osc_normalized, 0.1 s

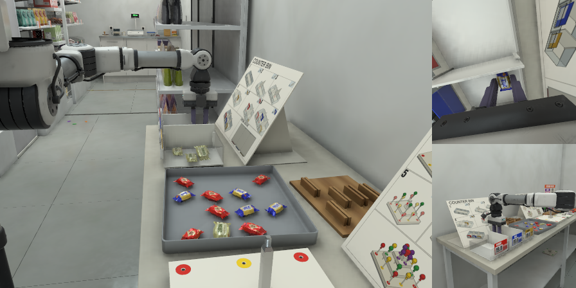R 738 304 902, -1 0 -100, 95 -31 -1, 27. Base. Camera 274 -707 1247, 44 83 -35, 89 -46 2

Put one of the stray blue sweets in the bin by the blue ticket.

[-0.001, 0.005, -0.054, 0.000, 0.000, 0.000, 0.56, 0.000, 0.000, 0.000]
